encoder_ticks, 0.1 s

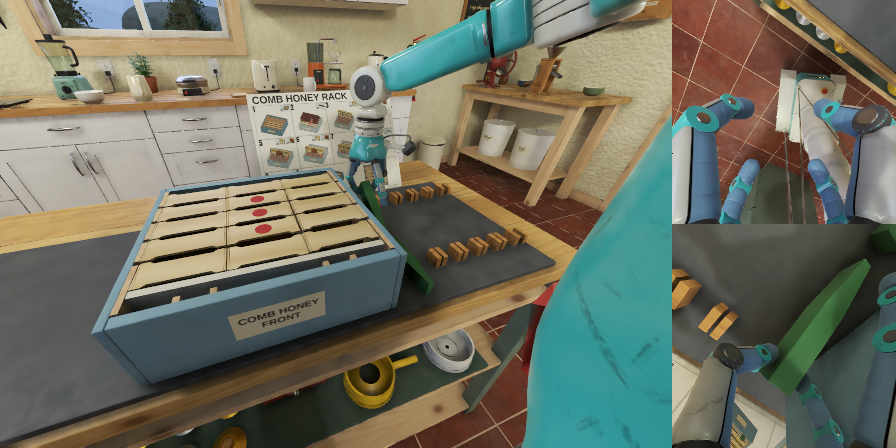R joints 50 70 -69 74 89 -68 -49, 464 -501 90, -2 2 -100, 45 89 0, 18, tips 0 -16 123, 89 0 114, 0 16 123, -89 0 115. L joints 74 63 -78 125 -95 79 38, 360 217 212, -1 -1 -100, 77 -63 -1, 68, tips 0 41 123, 41 0 123, 0 -41 123, -41 0 123. Torso joints 526. Base. Head -46 34. Camera 138 -64 358, 58 -59 -56, -72 -70 0
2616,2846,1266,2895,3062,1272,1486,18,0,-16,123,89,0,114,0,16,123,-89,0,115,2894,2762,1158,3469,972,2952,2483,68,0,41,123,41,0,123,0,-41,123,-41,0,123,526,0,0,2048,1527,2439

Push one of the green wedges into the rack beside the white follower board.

2618,2900,1276,2989,3055,1262,1535,4,0,-11,121,85,0,117,0,10,120,-89,0,114,2894,2762,1158,3469,971,2952,2484,68,0,41,123,41,0,123,0,-41,123,-41,0,123,526,0,0,2048,1527,2439
